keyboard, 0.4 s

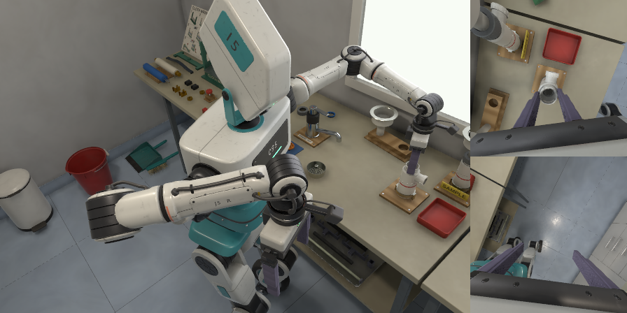R 34 701 431, 0 100 0, -53 0 -85, 128. L 520 971 953, 0 100 0, -47 0 -88, 45. Base. Camera 1133, -8 67 74, 99 11 0

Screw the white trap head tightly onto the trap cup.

L> e2 x7
